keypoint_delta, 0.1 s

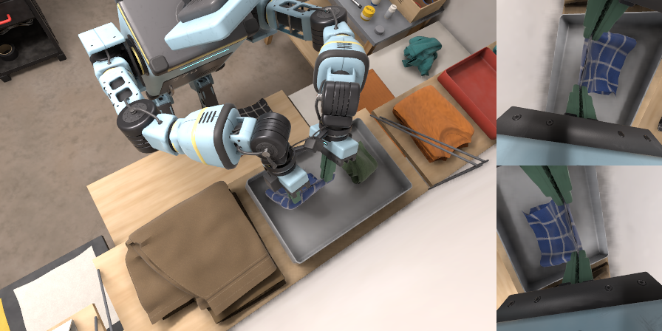R 188 738 206, 41 85 -33, 46 -50 -73, 3. L 272 736 262, 11 86 -51, -46 49 74, 3. Base. Camera 1988, 10 93 35, 99 -10 0

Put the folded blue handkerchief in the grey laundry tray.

R510511484495503505500499498 L509512484498502505502498499 B500500500
